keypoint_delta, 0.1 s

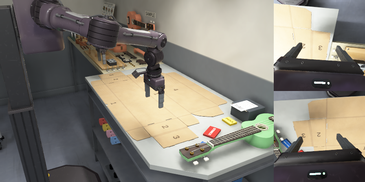R 68 516 1033, 1 100 4, -45 -3 89, 110. L -271 556 1775, 3 100 -6, -41 7 91, 110. Base. Camera 683, -1 41 91, 100 2 0

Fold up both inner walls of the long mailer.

R525513472496501502498498503 L500500500 B500500500
